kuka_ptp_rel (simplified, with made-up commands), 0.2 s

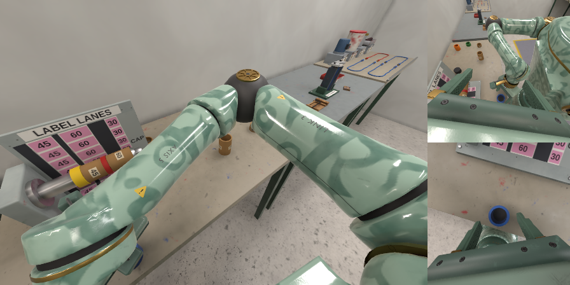R joints 107 -4 -96 119 -135 95 54, 321 109 76, 23 21 -95, 68 -73 0, 76. L joints 74 57 -6 131 -84 102 -46, 330 170 366, 11 -85 -52, -98 0 -21, 110. Torso joints 250. Base. Camera 180 -33 449, 67 -29 -69, -40 -92 0

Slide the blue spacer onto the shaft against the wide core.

R: PTP_REL {A1 -1.84, A2 -0.52, A3 -2.27, A4 -1.28, A5 -1.87, A6 -1.55, A7 0.45}
L: PTP_REL {A1 0.06, A2 -0.04, A3 -0.11, A4 -0.04, A5 -0.06, A6 -0.01, A7 0.00}
